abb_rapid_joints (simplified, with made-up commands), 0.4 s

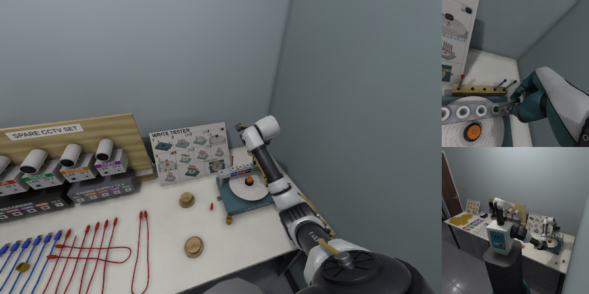R joints 28 31 97 7 -93 37, 521 -465 247, 3 -1 -100, 76 -65 3, 0, tips 15 37 124, 16 56 125, 7 45 63, -10 43 56, -22 42 51. Torso joints 420. Base. Camera 71 -44 736, 70 -35 -62, -45 -89 0
MoveAbsJ [27.6,30.6,97.1,6.9,-93.2,36.8], v10, fine, tool0;
g_MoveTo 0.0;
Set_thumb [15.0,36.9,124.0];
Set_index [16.0,56.3,125.2];
Set_middle [6.7,45.1,62.7];
Set_ring [-9.8,43.0,55.8];
Set_little [-22.0,41.9,51.2];
Set_torso [420.5];
Set_base [0.0,0.0,0.0];

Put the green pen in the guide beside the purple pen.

MoveAbsJ [30.5,25.0,92.7,-5.5,-96.6,44.7], v150, fine, tool0;
Set_thumb [16.3,47.9,120.3];
Set_index [17.5,45.6,121.2];
Set_middle [6.7,45.0,62.5];
Set_ring [-9.9,43.2,55.7];
Set_little [-21.7,41.9,51.2];
Set_base [0.1,0.1,0.0];
